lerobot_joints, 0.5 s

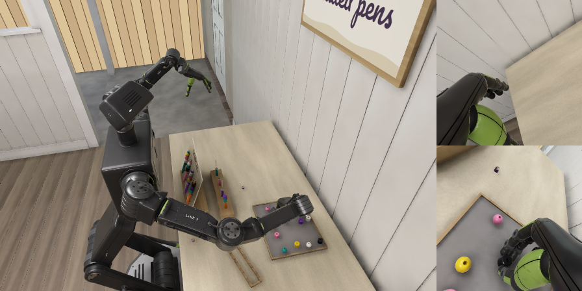R joints 69 29 -67 49 -76 77 103, 584 -181 26, 0 0 -100, 1 100 0, 13, tips 15 33 124, 24 61 126, 6 60 125, -10 40 63, -21 39 57. L joints 89 93 -44 117 -87 98 -151, 339 432 347, 0 0 -100, -99 -10 0, 96, tips 15 12 123, 21 -106 124, 4 -106 125, -13 -107 122, -28 -104 102. Torso joints 417. Base. Camera 205 -893 1035, 13 78 -62, 98 -20 -5
{"right_j1.pos": 69.3, "right_j2.pos": 28.7, "right_j3.pos": -66.7, "right_j4.pos": 49.4, "right_j5.pos": -76.4, "right_j6.pos": 77.3, "right_j7.pos": 103.4, "right_grip.pos": 13, "right_thumb_x.pos": 15.3, "right_thumb_y.pos": 32.8, "right_thumb_z.pos": 124.0, "right_index_x.pos": 23.5, "right_index_y.pos": 61.4, "right_index_z.pos": 125.6, "right_middle_x.pos": 6.0, "right_middle_y.pos": 59.6, "right_middle_z.pos": 125.0, "right_ring_x.pos": -9.6, "right_ring_y.pos": 40.2, "right_ring_z.pos": 63.2, "right_little_x.pos": -21.3, "right_little_y.pos": 39.3, "right_little_z.pos": 56.9, "left_j1.pos": 89.5, "left_j2.pos": 93.4, "left_j3.pos": -43.8, "left_j4.pos": 116.6, "left_j5.pos": -87.5, "left_j6.pos": 98.3, "left_j7.pos": -151.5, "left_grip.pos": 100, "left_thumb_x.pos": 15.0, "left_thumb_y.pos": 12.0, "left_thumb_z.pos": 123.1, "left_index_x.pos": 21.1, "left_index_y.pos": -105.7, "left_index_z.pos": 124.2, "left_middle_x.pos": 4.0, "left_middle_y.pos": -106.2, "left_middle_z.pos": 125.3, "left_ring_x.pos": -12.5, "left_ring_y.pos": -106.9, "left_ring_z.pos": 121.5, "left_little_x.pos": -28.1, "left_little_y.pos": -104.4, "left_little_z.pos": 102.2, "t1.pos": 416.9, "forward.pos": 0.0, "left.pos": 0.0, "turn_left.pos": 0.0}

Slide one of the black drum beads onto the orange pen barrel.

{"right_j1.pos": 71.3, "right_j2.pos": 35.5, "right_j3.pos": -66.3, "right_j4.pos": 66.4, "right_j5.pos": -76.1, "right_j6.pos": 77.9, "right_j7.pos": 115.7, "right_grip.pos": 0, "right_thumb_x.pos": 15.1, "right_thumb_y.pos": 38.8, "right_thumb_z.pos": 123.1, "right_index_x.pos": 23.5, "right_index_y.pos": 57.4, "right_index_z.pos": 124.6, "right_middle_x.pos": 6.0, "right_middle_y.pos": 56.5, "right_middle_z.pos": 123.8, "right_ring_x.pos": -9.6, "right_ring_y.pos": 41.2, "right_ring_z.pos": 58.8, "right_little_x.pos": -21.3, "right_little_y.pos": 41.0, "right_little_z.pos": 53.1, "left_j1.pos": 89.5, "left_j2.pos": 93.5, "left_j3.pos": -43.8, "left_j4.pos": 116.6, "left_j5.pos": -87.4, "left_j6.pos": 98.3, "left_j7.pos": -151.4, "left_grip.pos": 100, "left_thumb_x.pos": 15.0, "left_thumb_y.pos": 11.9, "left_thumb_z.pos": 123.1, "left_index_x.pos": 21.1, "left_index_y.pos": -105.6, "left_index_z.pos": 124.2, "left_middle_x.pos": 3.9, "left_middle_y.pos": -106.2, "left_middle_z.pos": 125.3, "left_ring_x.pos": -12.6, "left_ring_y.pos": -106.9, "left_ring_z.pos": 121.5, "left_little_x.pos": -28.2, "left_little_y.pos": -104.4, "left_little_z.pos": 102.2, "t1.pos": 417.0, "forward.pos": 0.0, "left.pos": 0.0, "turn_left.pos": 0.0}
